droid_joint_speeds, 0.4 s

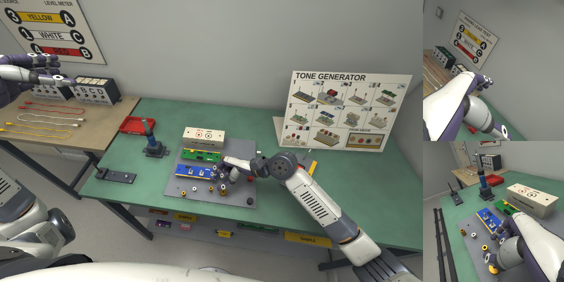R joints 22 27 -42 108 70 -60 18, 406 38 899, -46 54 -70, 76 65 0, 14, tips 15 26 124, 15 68 125, 7 43 74, -10 40 66, -21 39 60. L joints 17 33 46 140 53 -94 77, 443 400 1247, 76 -56 -33, -61 -79 -6, 96, tips 15 12 123, 21 -106 124, 4 -106 125, -13 -107 122, -28 -104 102. Torso joints 739. Base. Camera 126 12 1446, 64 10 -76, 15 -99 0

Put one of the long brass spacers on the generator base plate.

[-0.08, -0.05, -0.07, -0.05, -0.09, 0.09, -0.04, 1.00, 0.001, 0.017, -0.004, 0.002, -0.017, -0.005, 0.002, 0.001, -0.003, 0.000, 0.001, -0.003, 0.000, 0.001, -0.003, 0.00, 0.00, 0.00, 0.00, 0.00, 0.00, 0.00, 0.00, 0.000, 0.000, 0.000, 0.000, 0.000, 0.000, 0.000, 0.000, 0.000, 0.000, 0.000, 0.000, 0.000, 0.000, 0.000, 0.000, 0.000, 0.000, 0.000]
